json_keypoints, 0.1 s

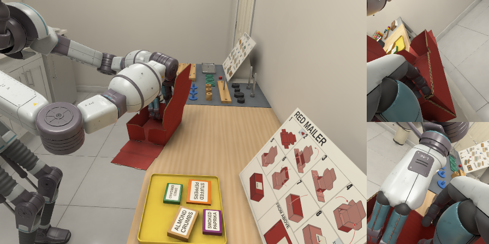R 755 100 957, 7 4 -100, 17 98 5, 30, tips 21 33 153, 30 75 153, 5 90 156. L 689 127 894, 14 -10 -98, 7 99 -9, 50, tips 21 -27 153, 29 -98 153, 6 -96 154. Base. Camera 848 -1011 1460, -3 88 -47, 100 4 3
{"right": {"points": [747.0, 95.0, 1076.3, 750.8, 75.5, 955.3, 759.2, 124.4, 957.9], "thumb": [21.4, 32.7, 152.9], "index": [29.9, 75.4, 152.6], "middle": [5.5, 90.1, 156.4]}, "left": {"points": [671.5, 139.3, 1011.8, 691.4, 161.8, 890.6, 686.2, 92.8, 896.8], "thumb": [21.3, -26.9, 152.9], "index": [29.5, -97.7, 152.9], "middle": [5.6, -96.0, 154.0]}, "base": [0.0, 0.0, 0.000]}

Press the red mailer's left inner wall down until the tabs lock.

{"right": {"points": [747.2, 95.5, 1073.6, 750.7, 75.2, 952.7, 759.4, 124.7, 955.1], "thumb": [21.5, 32.3, 152.8], "index": [29.9, 92.5, 155.6], "middle": [6.5, 76.1, 151.4]}, "left": {"points": [670.2, 139.1, 1010.8, 689.3, 152.1, 890.4, 685.6, 102.0, 895.0], "thumb": [22.2, -34.8, 151.9], "index": [29.5, -92.6, 153.5], "middle": [5.7, -95.0, 154.0]}}
